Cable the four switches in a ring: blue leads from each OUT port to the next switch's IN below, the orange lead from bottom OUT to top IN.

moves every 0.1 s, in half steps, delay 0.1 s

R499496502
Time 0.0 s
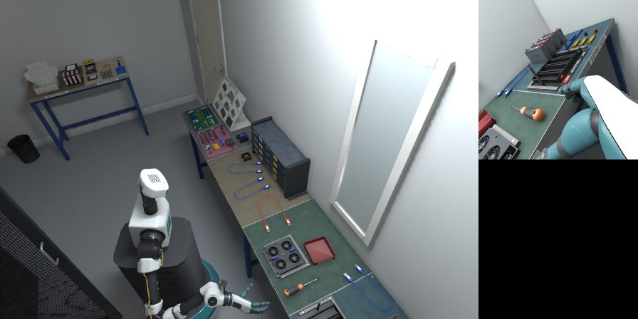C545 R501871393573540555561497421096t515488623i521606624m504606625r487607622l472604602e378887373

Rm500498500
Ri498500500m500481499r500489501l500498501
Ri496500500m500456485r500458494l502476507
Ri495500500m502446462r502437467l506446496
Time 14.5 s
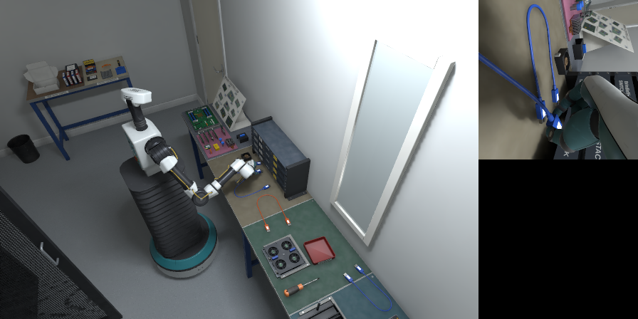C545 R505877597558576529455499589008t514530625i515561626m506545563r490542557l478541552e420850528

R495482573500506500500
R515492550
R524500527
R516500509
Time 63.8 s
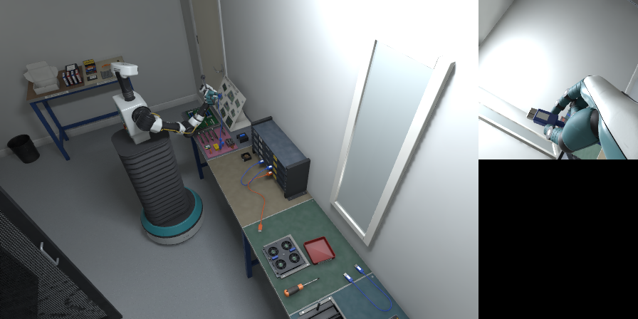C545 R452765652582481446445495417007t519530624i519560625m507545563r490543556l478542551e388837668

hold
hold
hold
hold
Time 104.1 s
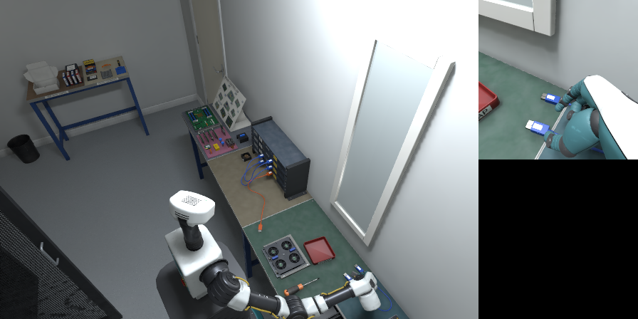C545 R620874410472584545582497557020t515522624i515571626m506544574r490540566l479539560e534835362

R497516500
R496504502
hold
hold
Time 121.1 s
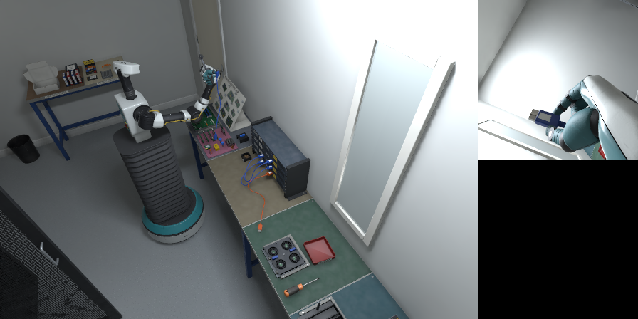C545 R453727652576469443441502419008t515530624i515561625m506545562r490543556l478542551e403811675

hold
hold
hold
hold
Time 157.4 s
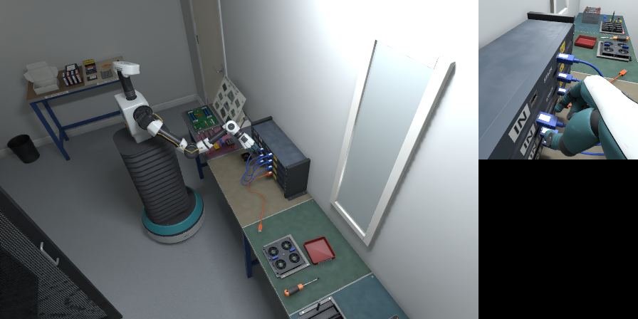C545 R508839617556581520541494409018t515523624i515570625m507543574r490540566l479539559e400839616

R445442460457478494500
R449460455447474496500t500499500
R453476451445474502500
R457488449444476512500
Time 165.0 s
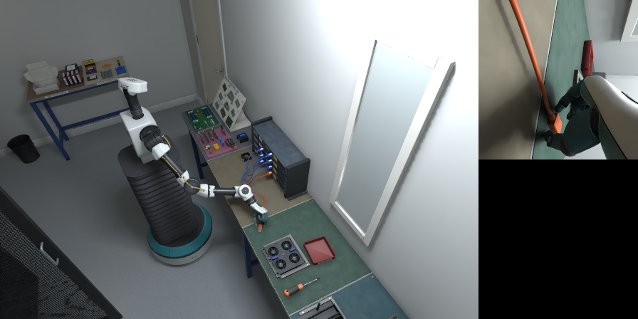C545 R508890502490574434599499485017t514524624i515569626m507544574r490540566l479539560e409842542

Rt501505500i500494500
Rt501505500i501494500
Rt501505500i501493500
Rt501505500i501492500
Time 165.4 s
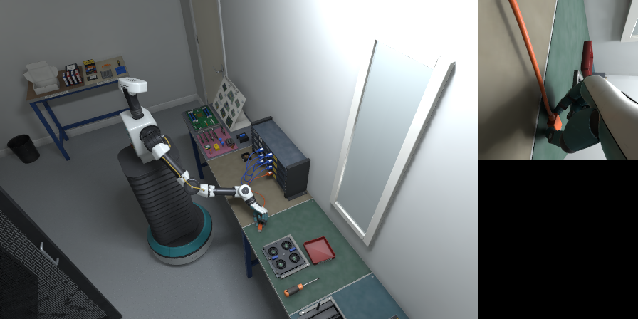C545 R508890502490574434599499485011t514528625i515565626m507544574r490540566l479539560e409842542

Rt500506500i501491499
Rt501504499i502492498
R494500500t501511496i502486495m500500498r500500498l500500498
Rt502517494i503480493m500500497r500500497
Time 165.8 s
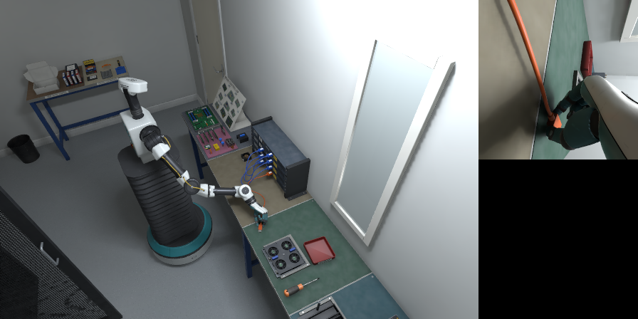C545 R508890502491574434599499485008t514530625i515563627m507544574r490540566l479539560e409842542

Rt502518494i503479493m500500497r500500497l501500497
Rt502518494i504479492m500500497r500500497
Rm500500497r500500497l501500498
Rm500500497r500500497l500500498
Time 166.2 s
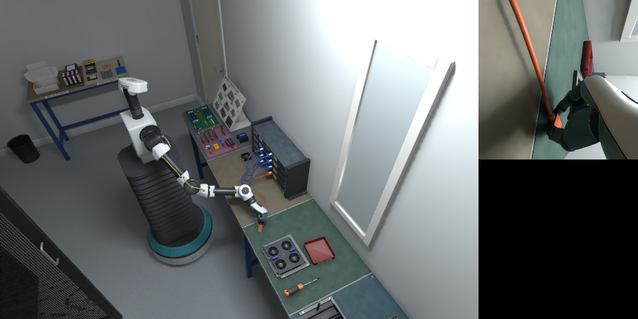C545 R508890502491574434599499485006t515532624i515562627m507544570r490540563l479539557e409842542

Rm500500497r500500497l500500498
R494490500497498503500
R496472499495496509500m500500497r500501497l500501498
R498458496486488519500t502515496i502482494m500500497l500501498
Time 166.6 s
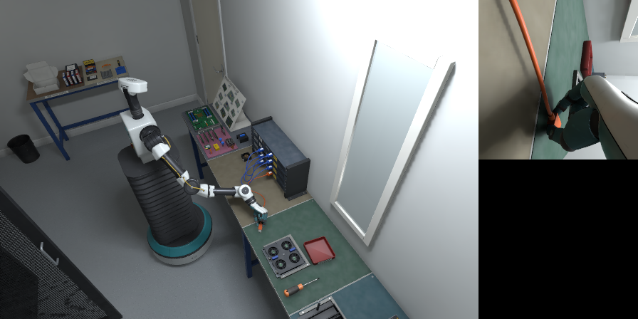C545 R508890502490574433599500485006t515532624i516562626m507544567r490540559l479540554e409842542

R499458489472476534500t502510497i501487496m500500497l500501498
R499470486463466545500t501508498i500489497m500501498r499501499
R500474484462462552500t501509498i501489497l500501499
R502476489464462553500r499502500
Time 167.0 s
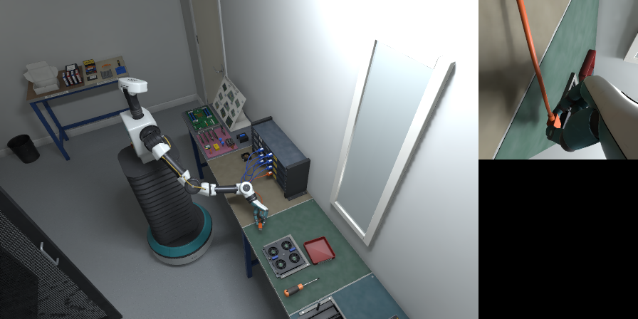C545 R508882499487558420598521499007t515531625i515562626m507544563r490541557l479541552e411840542

R505476494467460553500m500500501
R507478504468458554500
R506480511471456554500
R503486518472456556500
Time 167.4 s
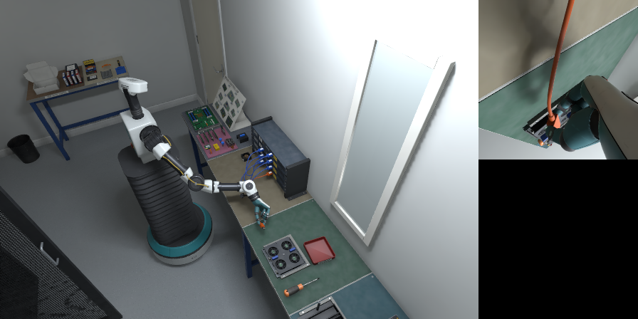C545 R510877497495532405579559516008t515530625i515561626m507545563r490543557l478542551e416838547

R500492521472458556500
R500496524474458557500
R499498523475458558500
R497498521475456558500
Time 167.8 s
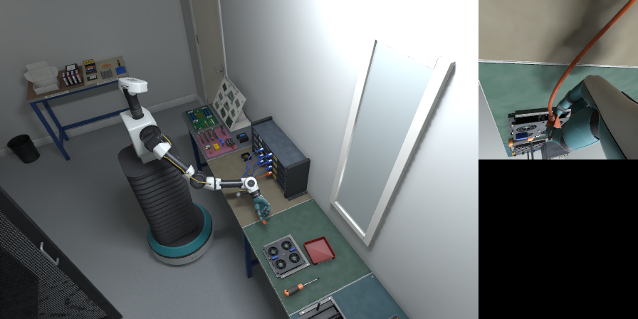C545 R512875501516515403542588521008t515530625i515561626m507545564r490543557l478542551e418838552

R496500523477458557500
R496500523478458558500
R496500523480458559500
R497500524481456561500t501512497i502488497r500500499
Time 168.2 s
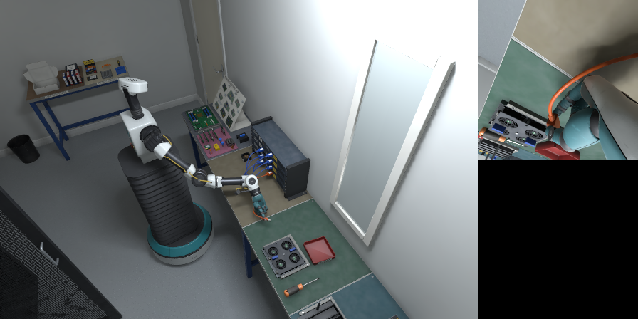C545 R512876506541511409496599510008t515530625i515561626m507545564r490543557l478542551e419839556

R497502524484458561500t501510497i502490497
R496504523487458558500t501512496i502488496m500500499
R497508524491458553500t501510498i501489497
R497514519493464544500t501510498
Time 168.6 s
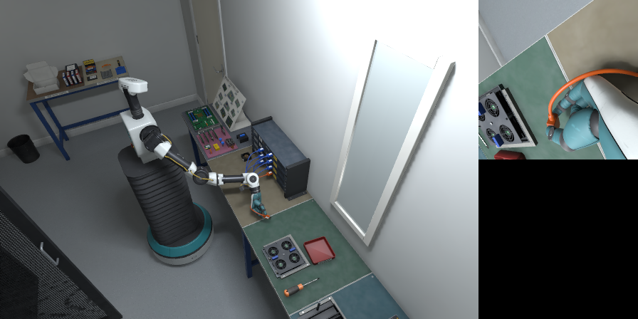C545 R513878511560524424453588490007t515531624i516562626m507545564r490543556l478542551e421839560

R498520511495474530500
R497516503497486516500t501510497m500500501
R496506502
hold
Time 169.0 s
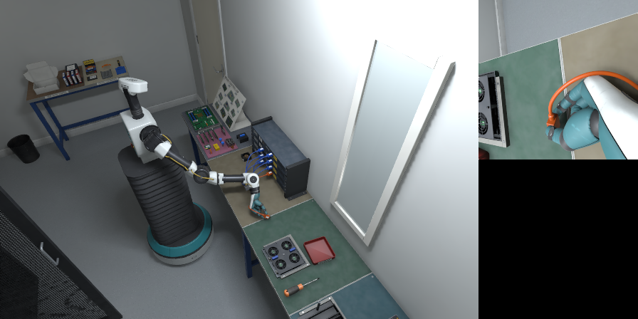C545 R514883514567537436437574476008t515531625i515562626m507545563r490543556l478542551e422839562

hold
hold
hold
Rt500507498i501492497
Rt500502499i500497499
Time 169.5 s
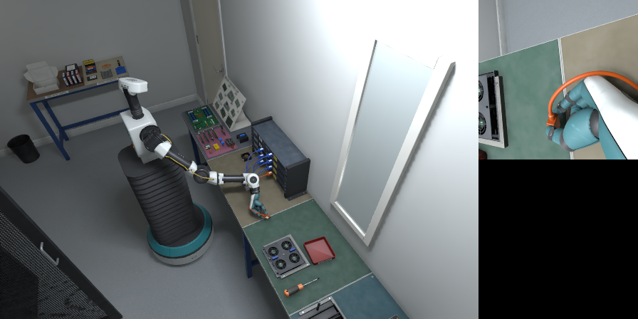C545 R514883514567537436437573476007t515531624i515562627m507545564r490543556l478542551e422839562

Rt500499500i500501500
Rt500497500i499503500
Rt500495500i499505500
Rt500491500i500511499m500501503r500499502l500499501
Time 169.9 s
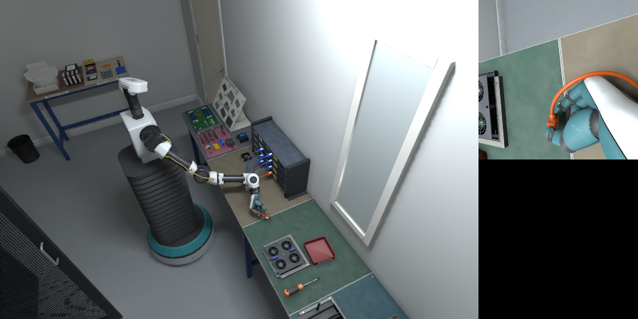C545 R514883514567537436437573476011t515528624i515564626m507545564r490543556l478542551e422839562

Rt500495500i500507499m499499507r500498506l501498505
Rt500498500i500502499m499499504r500500505l500499504
Rt500501500m500499505r500499503l500499503
Ri500498500m500500502r500500502l500500502
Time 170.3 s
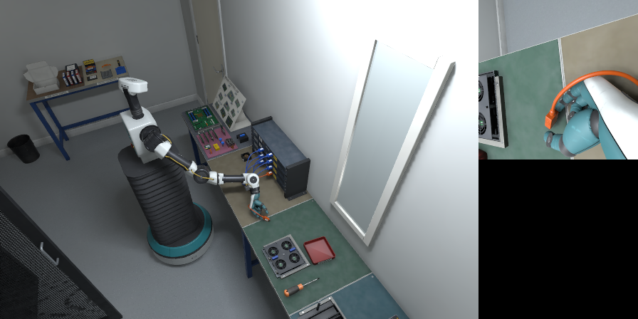C545 R514883514567537436437573476021t515522624i515572625m506544569r490541561l478540555e422839562

Rm500500502r500500502
Rm500500502r500500502l501500502
Rr500500502
Rm500500502r500500502l500500502
R487494502m500500502
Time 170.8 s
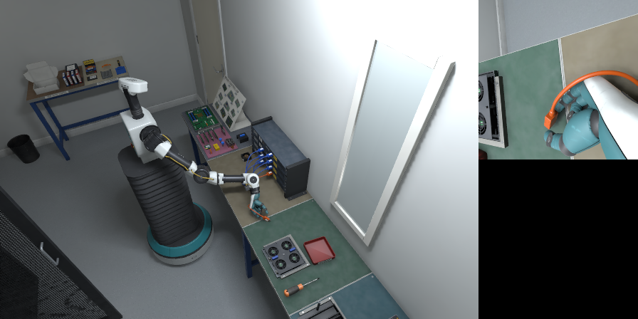C545 R514883514567537436437573476019t515523624i515571626m507543572r490541564l479539558e422839562

R479494506r500499501l500500501
R475492516
R479488530
R484484542
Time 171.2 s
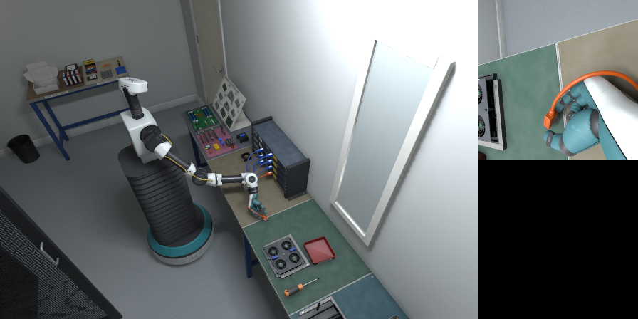C545 R511883516567537436437574476019t515523624i515571625m507543574r490540566l478539559e418842560

R487478548
R494476543
R495480533
R497486519
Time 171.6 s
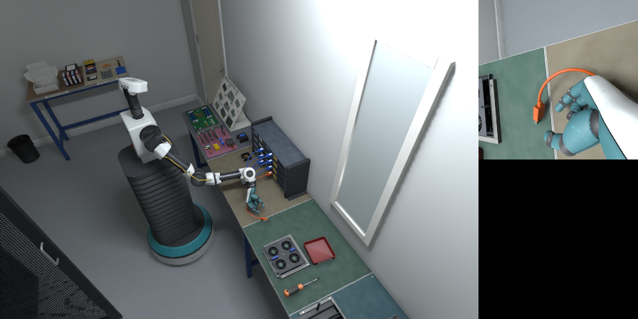C545 R509879525567537436437573476019t515523624i515571625m507543574r490540566l478539559e416845562

R498492506
hold
hold
hold
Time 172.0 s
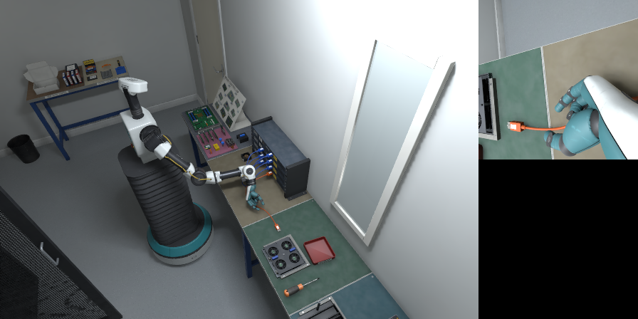C545 R508878527567537436437573476019t515523624i515571625m507543574r490540566l478539559e416845563

hold
R500490497505506488500
R504484493510516474500
R506484490516526458500
R506488490522534445500
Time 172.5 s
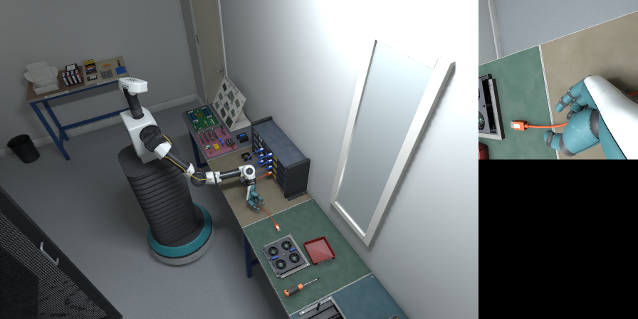C545 R509877526567533433442580482019t515523624i515571625m507543574r490540566l478539559e416845562

R507492492527538439500
R508492494532538440500t500499500i500501500
R510494495536538441500
R511492494539538441500
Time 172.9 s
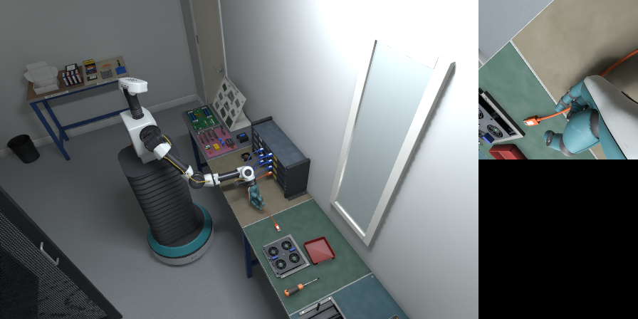C545 R511875524558520421479597510019t515523624i515571625m507543574r490540566l478539559e413845557

R511494494540540442500
R511492494543540445500i500499500
R508492494548538446500
R509490492549538447500
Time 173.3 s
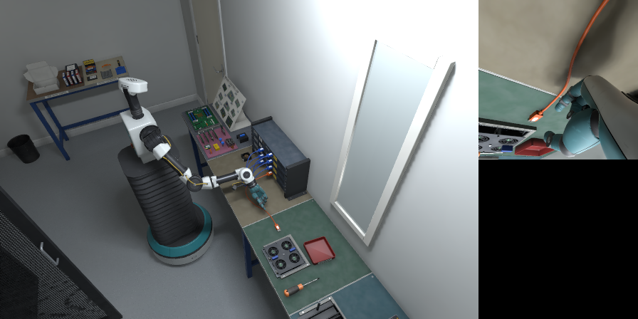C545 R513874522543524413527589537020t515522624i515572626m507543574r490540566l478539559e411844550

R511492491551538451500
R511492491554538454500
R511494491554538457500
R511496491557540460500
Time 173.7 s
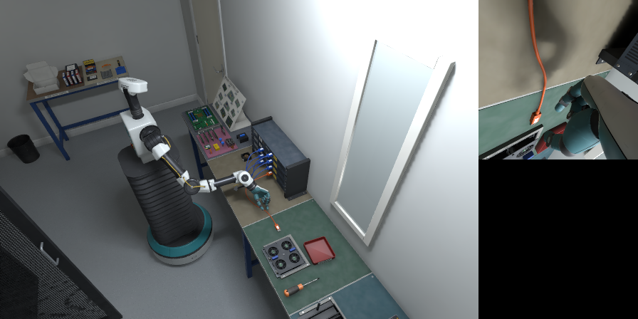C545 R516874520530543415566555551020t515522624i515571626m507543574r490540566l478539559e408842541

R509500489557538465500
R509502489556536470500
R505502491545528476500
R502502494531520482500
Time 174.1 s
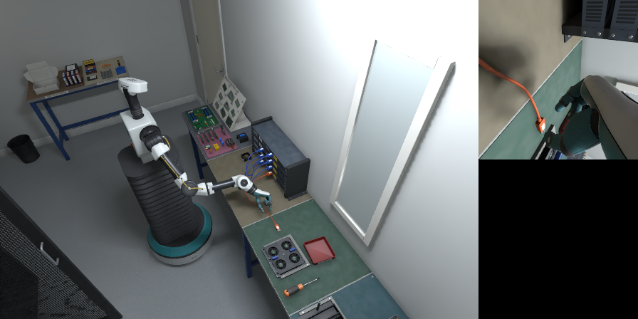C545 R518876518523569431589513543020t515522624i515571626m507543574r490540566l478539559e407838534

R501500498516510490500
hold
R497496503500500500500
hold
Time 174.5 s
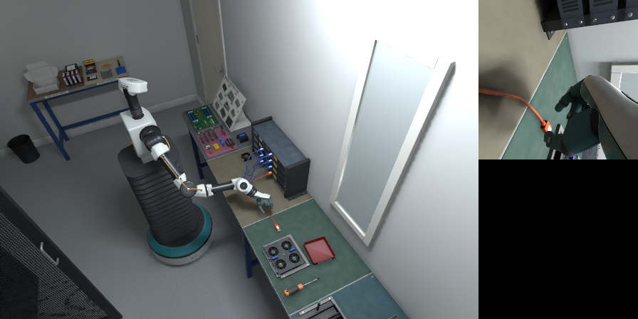C545 R519877518523577440593500536020t515522624i515571626m507543574r490540566l478539559e406837532

B500499500
B502492500
B504481500
B506471500
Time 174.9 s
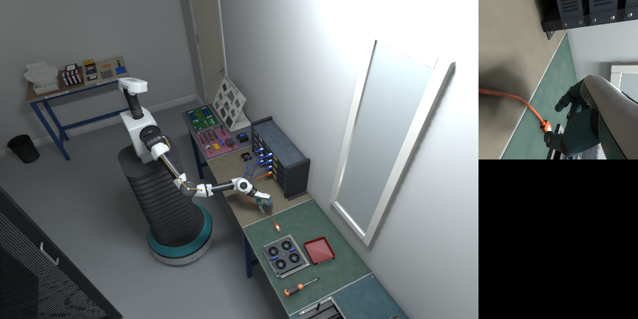C545 R519877518523577440593500536020t515522624i515571626m507543574r490540566l478539559e407837531

B506468499
B506473499
R497494503 B503485500
hold
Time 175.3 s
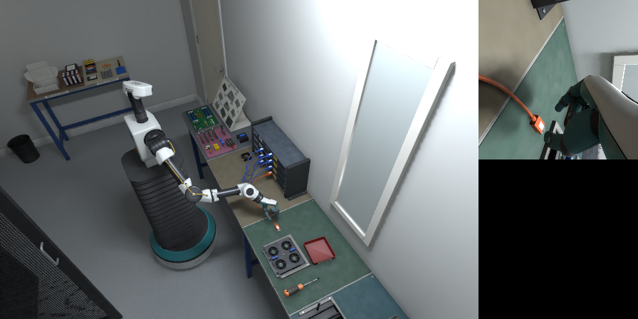C545 R527878507522577440594501535020t515522624i515571626m507543574r490540566l478539559e415837522

hold
hold
hold
hold
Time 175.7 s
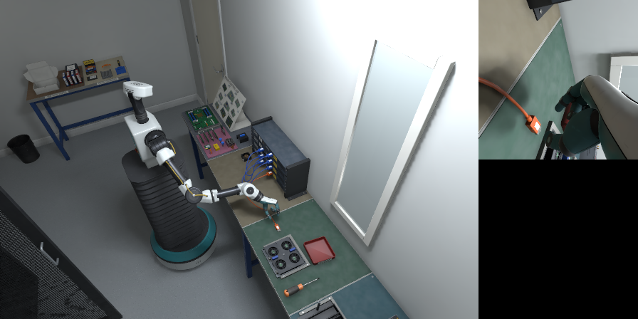C545 R528876507523576440593500536020t515522624i515571626m507543574r490540566l478539559e415837520

hold
hold
hold
hold
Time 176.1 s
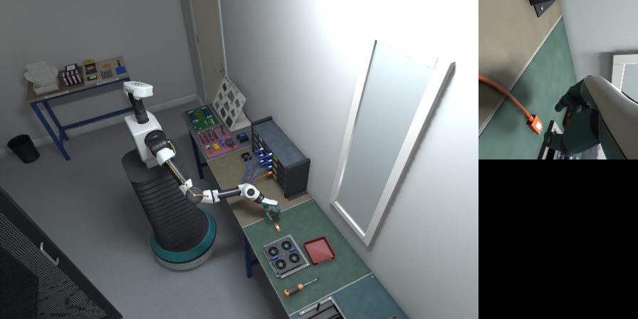C545 R528877506522577440593501536020t515522624i515571626m507543574r490540566l478539559e415837521

hold
R502514491
R507532480500500497500
R508544475
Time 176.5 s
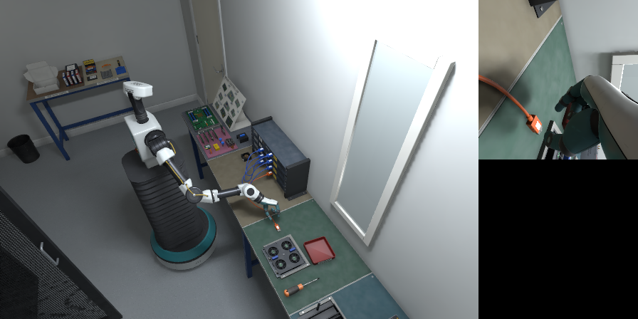C545 R528878506523577440593500536020t515522624i515571626m507543574r490540566l478539559e416837522

R507544477500500497500
R503538487
R500530497
R499516502
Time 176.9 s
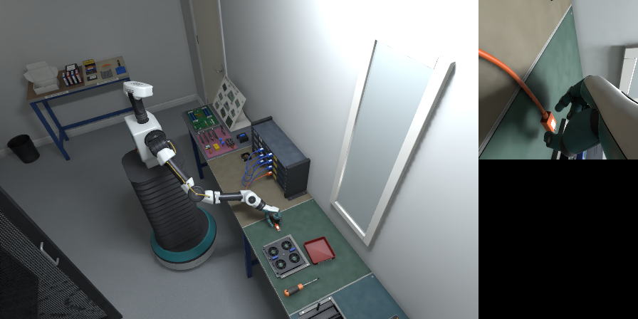C545 R530888501524576440593499535020t515522624i515571626m507543574r490540566l478539559e418839527

hold
hold
Rt502500500
Rt502505500i500494500
hold
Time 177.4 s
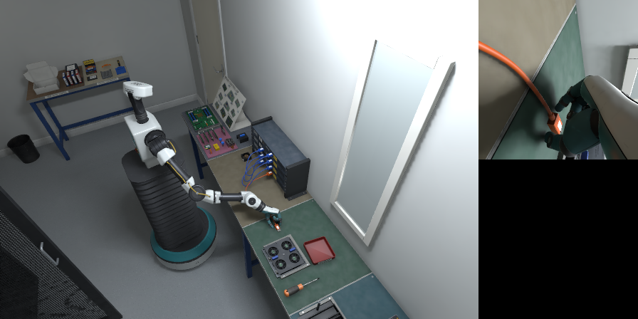C545 R531890501524576440593499536020t514522624i515571626m507543574r490540566l478539559e418840528

Rt501506500i500493500
Rt502506500i501493500
Rt502506500i501493500
Rt501506500i501491500
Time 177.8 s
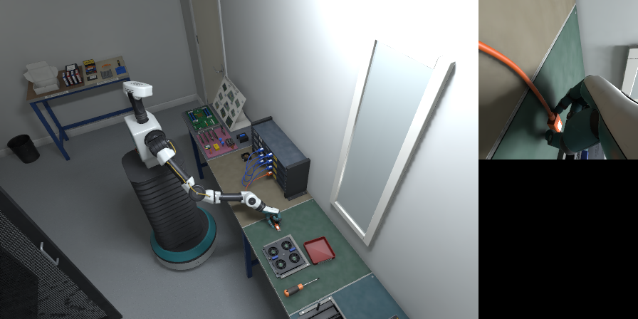C545 R531890501524576440593499536014t514526625i515566626m507543574r490540566l478539559e418840528

Rt501506500i501490499
Rt501506500i502489499
Rt501505498i502490497
Rt502512496i503484494m500500498r500500498l501500499
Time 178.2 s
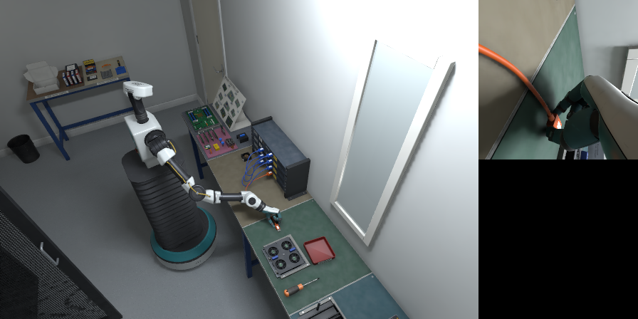C545 R531890501524576440593498536008t514530625i515562627m507543574r490540566l478539559e418840528

Rt502518494i504478492m500500497r500500497l501500497
Rt502519494i504478492m500500497r500500497
Rm500500497r500500497l501500498
Rm500500497r500500497l501501498
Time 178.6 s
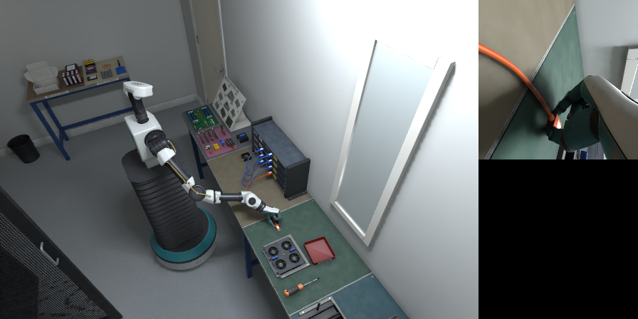C545 R531890501525576440593498536007t515531624i516561627m507544572r490540563l479540557e418840528

Rm500500497l500500498
Rm500500497r500500497l500500498
hold
R494498500m500500497r500501497l500501498
R493478502
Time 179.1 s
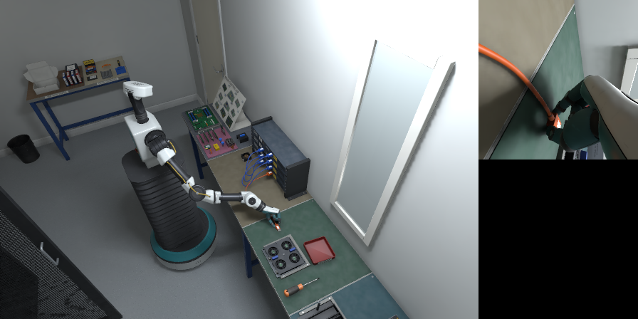C545 R531889501525576440593498536006t515531624i516561627m507544567r490540559l479540554e418840528

R492452503499498502500m500500497l500501498
R494420513496492502500t503515495i502481493m500501498r500501499
R493400523493484502500t502510497i500486495m500501498l500501499
R491392532483476501500t502509498i500487496r500501499
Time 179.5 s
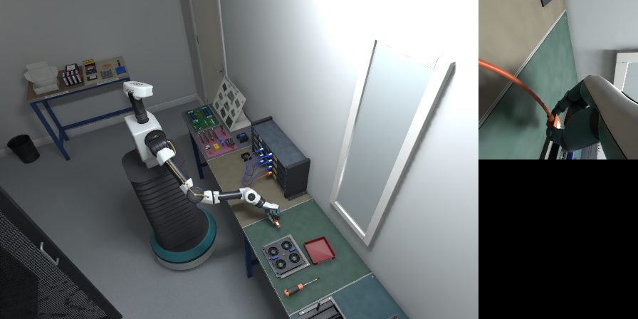C545 R530878502526575439592500539007t515530624i517560627m507544564r490541557l478541551e416837522

R487394536472468502500t502513497i501487496r500501499
R486404541462464501500t502516496i502486495r499502499
R486414541458464503500t502517495i503484494
R483414546462466507500t502518494i503482493
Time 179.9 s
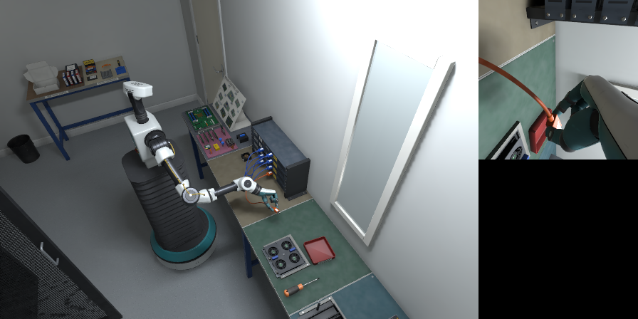C545 R529859509539563433582509556008t515529625i515560626m507545563r490542556l478542551e413827510

R480408557469468510500t502520494i503480493
R475412568474468512500t502519494
R468420579477468514500
R463432587483466517500
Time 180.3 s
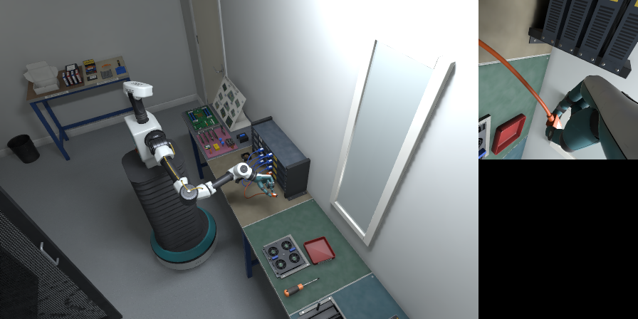C545 R525839523554548431563532571007t515530625i515560626m507545563r489543556l478542551e414814503

R461442593488464516500e512456492
R458452596495464514500e511472496
R458460599499464513500e509510511
R457470601505462512500
